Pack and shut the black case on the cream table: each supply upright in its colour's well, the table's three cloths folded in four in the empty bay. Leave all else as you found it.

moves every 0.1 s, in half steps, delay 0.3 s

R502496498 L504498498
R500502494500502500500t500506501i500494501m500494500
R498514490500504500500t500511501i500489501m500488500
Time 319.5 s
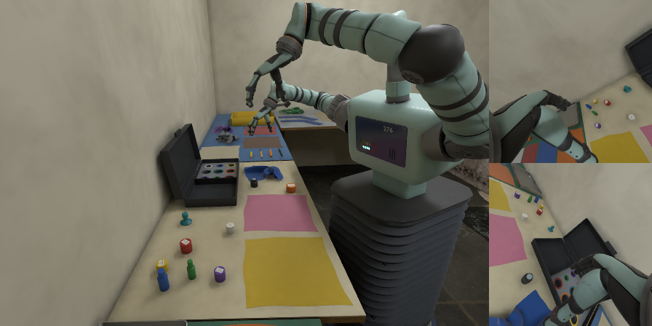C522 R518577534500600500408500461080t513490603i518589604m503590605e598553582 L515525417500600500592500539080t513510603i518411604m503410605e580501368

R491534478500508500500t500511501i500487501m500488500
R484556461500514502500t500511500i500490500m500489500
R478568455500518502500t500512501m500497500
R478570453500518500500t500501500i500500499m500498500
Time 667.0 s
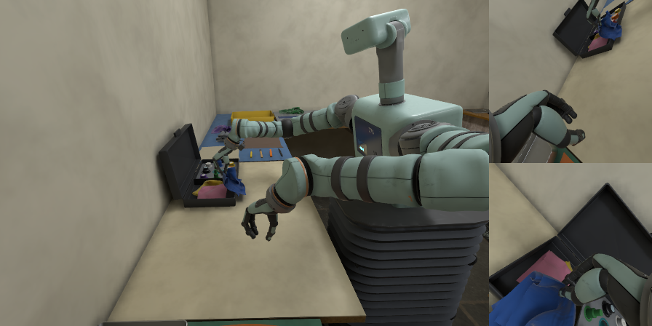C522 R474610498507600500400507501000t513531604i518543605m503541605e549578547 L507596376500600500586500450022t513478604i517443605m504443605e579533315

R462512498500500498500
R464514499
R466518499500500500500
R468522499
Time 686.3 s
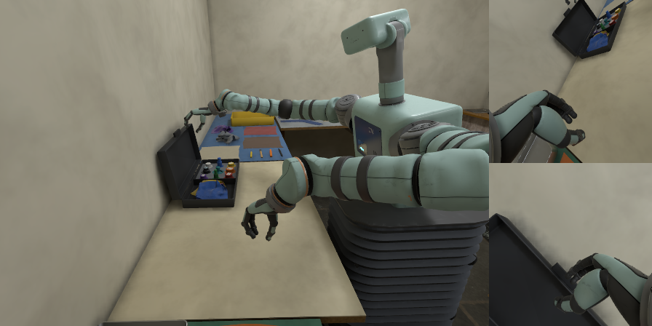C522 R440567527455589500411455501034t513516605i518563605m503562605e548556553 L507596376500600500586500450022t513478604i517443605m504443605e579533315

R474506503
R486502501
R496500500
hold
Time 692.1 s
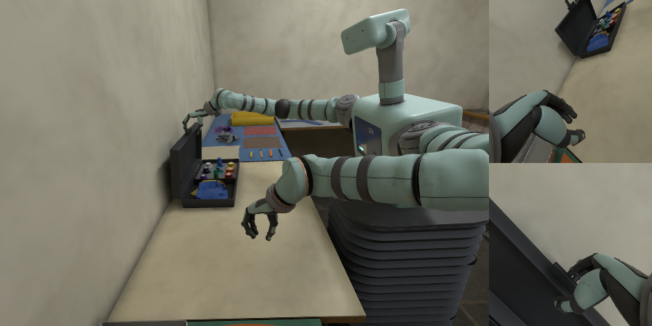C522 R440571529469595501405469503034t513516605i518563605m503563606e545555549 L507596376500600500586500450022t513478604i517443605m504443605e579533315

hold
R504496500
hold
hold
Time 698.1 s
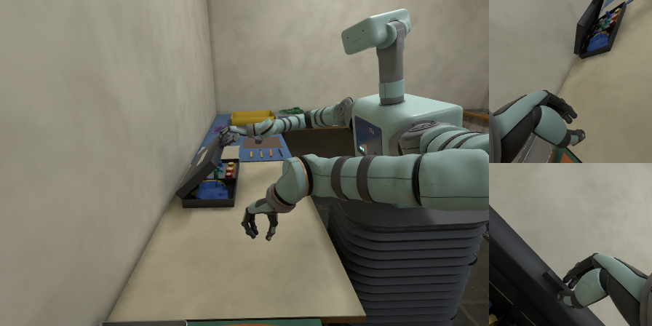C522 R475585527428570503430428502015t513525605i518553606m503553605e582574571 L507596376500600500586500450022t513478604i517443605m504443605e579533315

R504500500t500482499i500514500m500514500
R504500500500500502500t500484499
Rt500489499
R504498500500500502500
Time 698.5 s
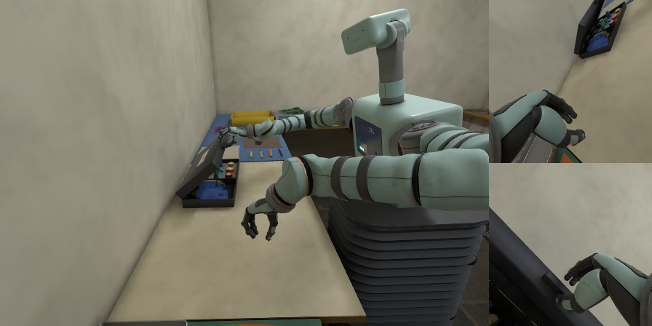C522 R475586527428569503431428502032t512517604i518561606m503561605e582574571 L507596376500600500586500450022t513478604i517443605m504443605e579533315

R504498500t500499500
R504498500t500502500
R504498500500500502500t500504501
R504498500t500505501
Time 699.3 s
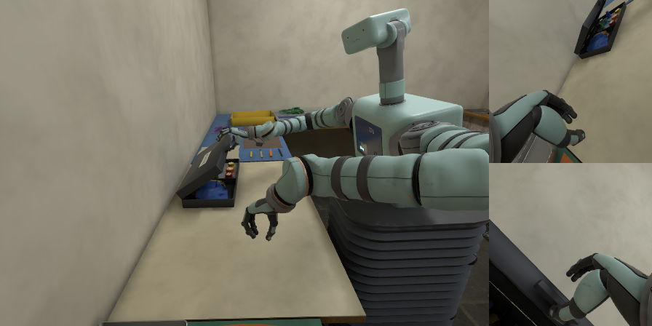C522 R475587527426568502432426502052t513504604i518568606m503568605e583576571 L507596376500600500586500450022t513478604i517443605m504443605e579533315

R516516501500500502500t501505500
R518522499t500504500
R520526499500500502500
R520528499500500502500t500503500
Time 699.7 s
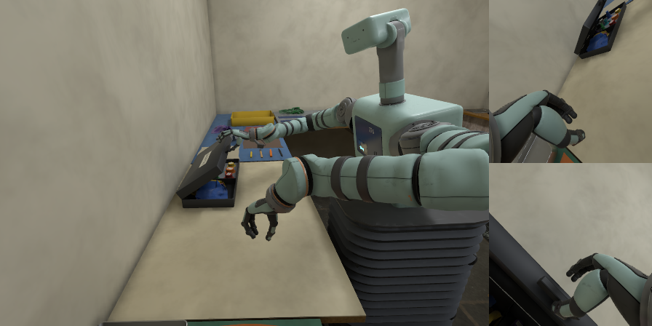C522 R477589527426567503433425502046t513510604i518568606m503568605e584578571 L507596376500600500586500450022t513478604i517443605m504443605e579533315

R518528499500500502500
R516528499500500504500e514520495
R514528499t500502500e512520494
R514528501t500501500
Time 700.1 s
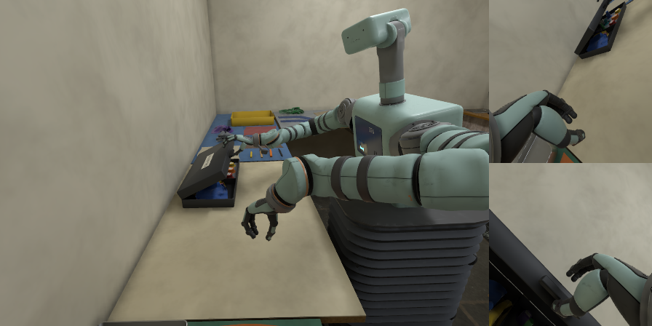C522 R480595527425566503434425502045t513511604i518568606m503568605e589583570 L507596376500600500586500450022t513478604i517443605m504443605e579533315

R512526500500500502500
R510524500
R510522500
R510520498500500502500t500501501
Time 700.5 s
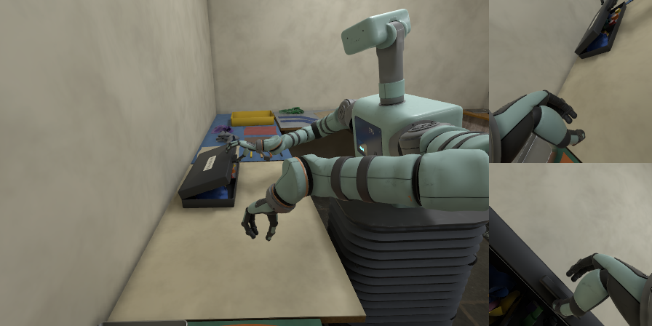C522 R484603527423564503436423502044t513511604i518568606m503568605e592587569 L507596376500600500586500450022t513478604i517443605m504443605e579533315

R506518498t500500501
R506516500
R506514500
R504512500500500502500
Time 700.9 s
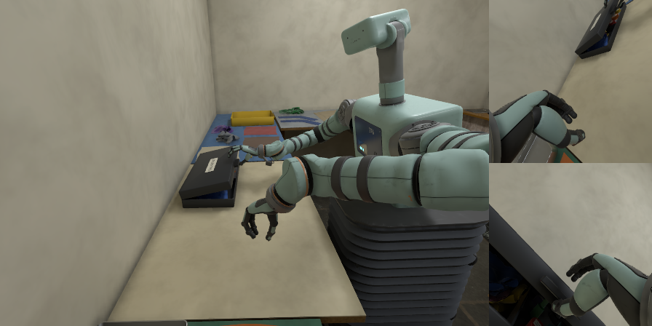C522 R485607527423563503437423502045t513511604i518568606m503568605e596592567 L507596376500600500586500450022t513478604i517443605m504443605e579533315

R504510500t501502499
R504510500t501503499
R502510500e498504496
R502508500e498502498
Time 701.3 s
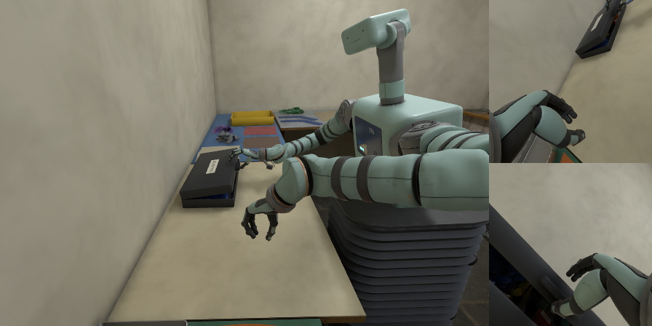C522 R486612527422562503438422502047t513509605i518568606m503568605e597595565 L507596376500600500586500450022t513478604i517443605m504443605e579533315

R504506500t500502500e500506496
R504506500500500502500e500508496
R502504500e500506496
R502504500
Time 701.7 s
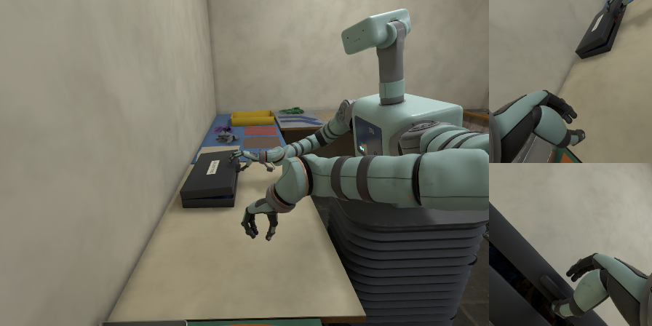C522 R486614527422562502438422502046t513510604i518568606m503568605e598597564 L507596376500600500586500450022t513478604i517443605m504443605e579533315

R502504500t499502500
R502504500
R502504500
R502504500
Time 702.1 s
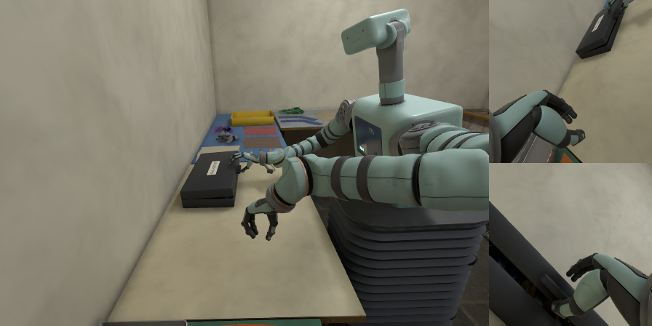C522 R487616527421562503438421502046t513510604i518568606m503568605e599598564 L507596376500600500586500450022t513478604i517443605m504443605e579533315

R502504500
R502502500t500499500
R502502500
R502502500
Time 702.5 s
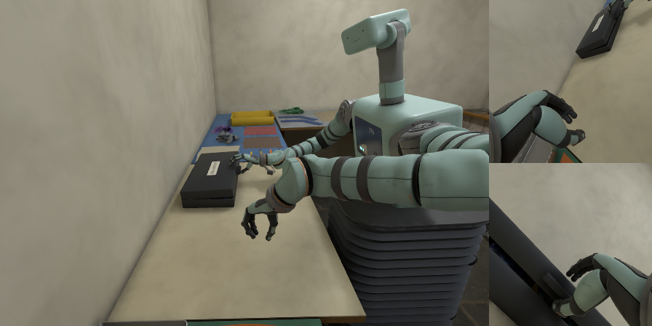C522 R487618527421562502438421502044t512511604i518568606m503568605e599599563 L507596376500600500586500450022t513478604i517443605m504443605e579533315

R502502500500500502500
R502504500
hold
R502500500
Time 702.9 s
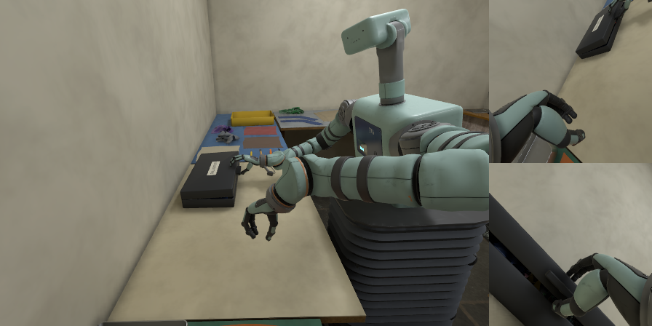C522 R487619527421562503438421502045t512511604i518568606m503568605e599600562 L507596376500600500586500450022t513478604i517443605m504443605e579533315

R502500500
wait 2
Ri500498500
R502500500m500498500
R502502500
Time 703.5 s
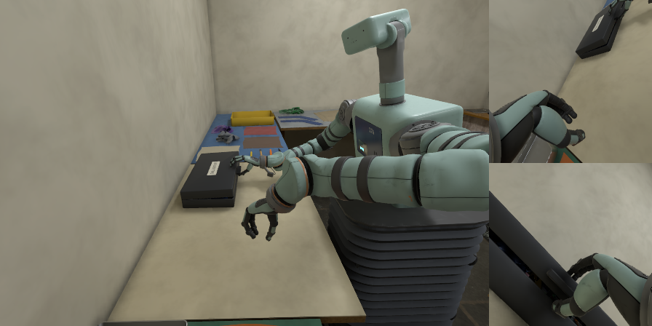C522 R487620527421561503439421502046t512511604i518570605m503570605e600601561 L507596376500600500586500450022t513478604i517443605m504443605e579533315

R502504500
R502504500500500500500i500497499
R500504500m500497500
R500504500
R502506500i500496500m500496500
R502508500
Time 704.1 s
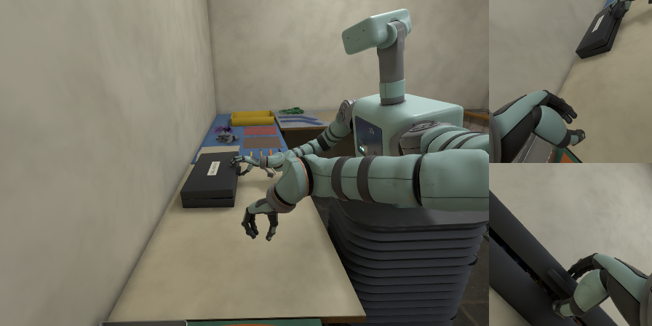C522 R487620527420561503440420502047t512510604i518570605m503570605e600602561 L507596376500600500586500450022t513478604i517443605m504443605e579533315

Ri500495500m501495499
R500508500m501494499
Ri500493500m501493499
R500510500m500492500
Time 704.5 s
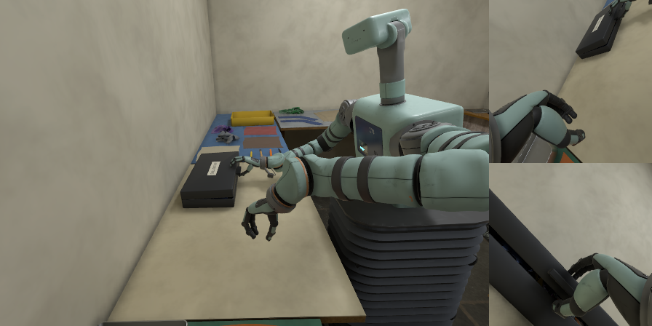C522 R487620527420560503440420502048t512510604i518571605m503571605e600602560 L507596376500600500586500450022t513478604i517443605m504443605e579533315

hold
R500512500i499492500m500491499
Rm501490499
R500514502i500491500
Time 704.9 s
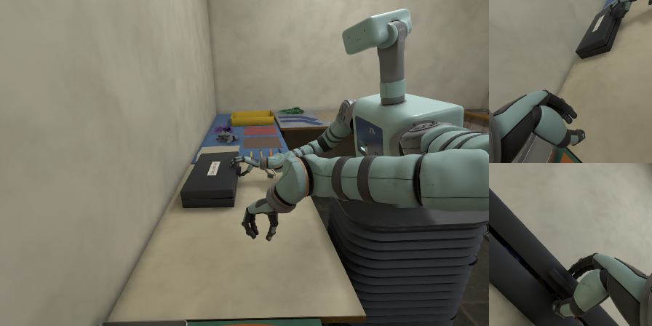C522 R487621527420560503440420502048t512510604i518571605m504572605e600603560 L507596376500600500586500450022t513478604i517443605m504443605e579533315

Ri500490500m501489499
R498516500i500489500m501488499
R498514500m500488499
Ri500489500m500488499
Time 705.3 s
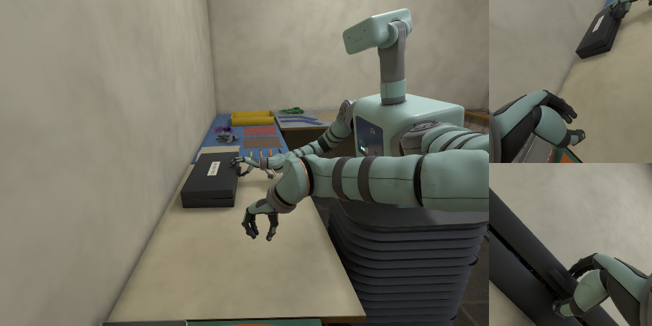C522 R487621527420559503441420502049t512510604i517572605m503572605e601603560 L507596376500600500586500450022t513478604i517443605m504443605e579533315

Rm500488499
hold
R500510502t500497500i500494500m501491499 Lt500503500i500497500m500497500
R500504502500500498500t500491500i500501500m501498499 Lt500509500i500492500m500492500
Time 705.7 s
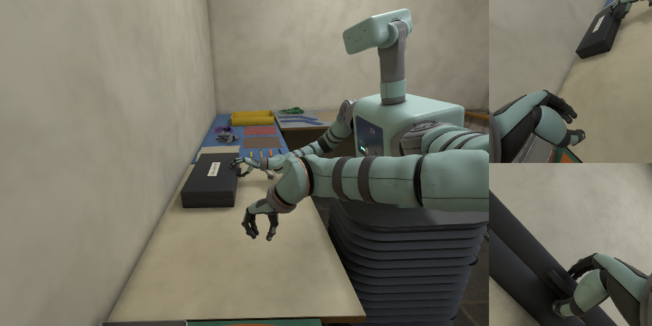C522 R487622527420559503441420502046t512510604i518569606m503570606e601604559 L507596376500600500586500450022t513478604i517443605m504443605e579533315

R504498500500500500500t500488500i500506501m501503500 L504496502t500514500i500487500m500487500
R520494501i500508501m500506500e512490510 L508494504502500502500t500517500i500484500m500484500
R536488499i500508500m500507500 L510494504502500504500t500517500i500483500m500483500
R544488500i500505499m499507500 L514494503502500504500
R546488500i500503499m499505500 L514492503
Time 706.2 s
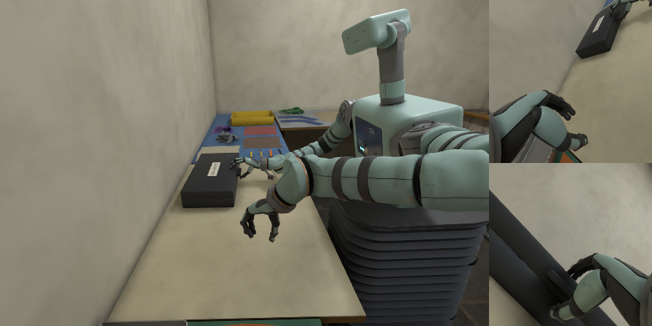C522 R488622527419559503441419502058t512501605i518573606m504572606e601604559 L508596376500600500586500450041t513488605i518433606m504433606e579533315

R542484500500500494500i500502499m500504500 L512494502502500502500
R536476501500500490500 L510496502502500502500
R530468501499498486500 L510496502502500502500
R530464501499498482500e498438538 L510494504502500504500
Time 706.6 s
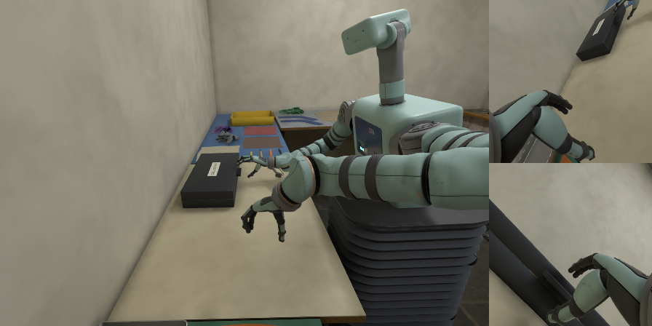C522 R497620527420560503440420502069t512498604i518580606m503579606e608601562 L510595377497600502586503450070t513502605i518419606m504419606e581532314

R530464499499498482500e494432538 L512494502
R530464501501498482500 L512494502502500502500
R530464501501498482500 L512496502502502502500
R528464501499500482500 L510496502502502504500
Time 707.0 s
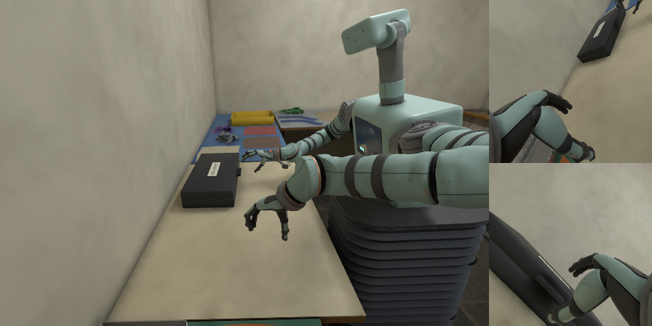C522 R504613527428569502431428502070t512498604i518580605m504581606e611591569 L512594378495600503586506450070t513502605i518419606m504419606e583532314

R526466499499500484500 L510496502
R524472499500498488500 L510494502
R516480501500498492500
R510486500500500494500 L504496500500500502500
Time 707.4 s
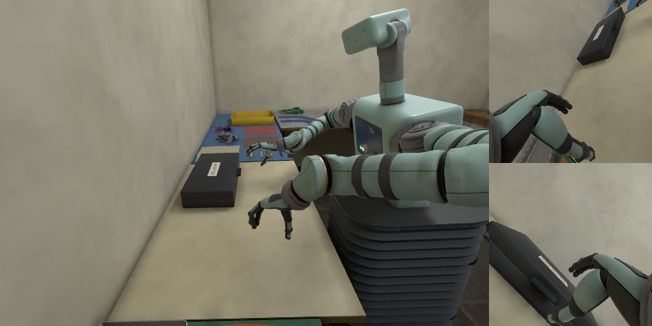C522 R510607527437577501423437501070t512498604i518580605m504581606e610575576 L513594378493600504586508449070t513502605i518419606m504419606e586531313

hold
hold
hold
hold
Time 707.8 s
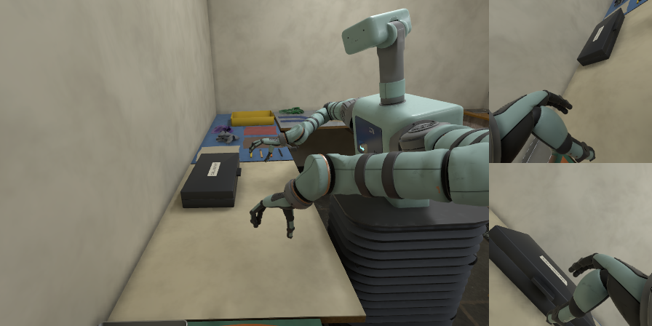C522 R514603527443582501418443501070t512498604i518580605m504581606e610566578 L514593378492600504586509449070t513502605i518419606m504419606e587530313

hold
hold
hold
hold
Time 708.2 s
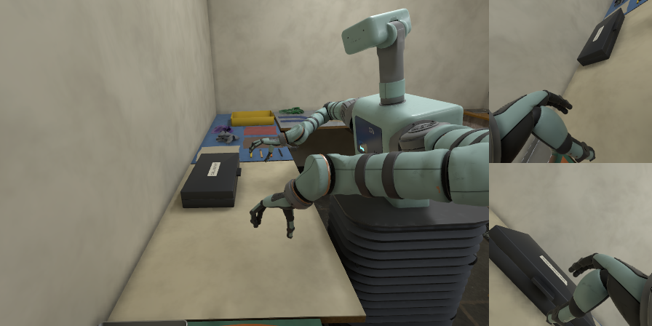C522 R513603527443582501418443501070t512498604i518580605m504581606e610565578 L514593378492600504586509449070t513502605i518419606m504419606e587530313

hold
hold
hold
hold
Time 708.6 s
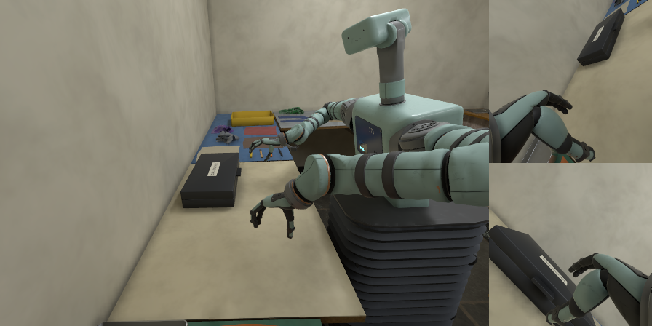C522 R513603527443582501418443501070t512498604i518580605m504581606e610565578 L514593378492600504586509449070t513502605i518419606m504419606e587530313

done
